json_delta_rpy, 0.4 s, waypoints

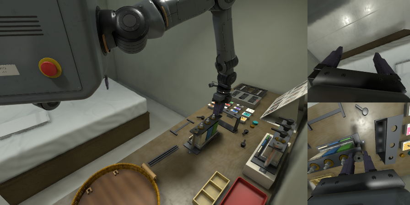R 184 -701 949, 0 0 -100, 45 -89 0, 29. L 505 -1 1004, 0 0 -100, 0 100 0, 94. Base. Camera -453 -250 1423, 85 -11 -51, -13 -99 -1

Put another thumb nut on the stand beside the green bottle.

{"right": {"position": {"x": 1.2, "y": -1.2, "z": -2.1}, "rotation": {"roll": 0.1, "pitch": -0.1, "yaw": -51.2}, "grip": 0.00}, "left": {"position": {"x": -0.1, "y": 0.4, "z": -0.3}}}
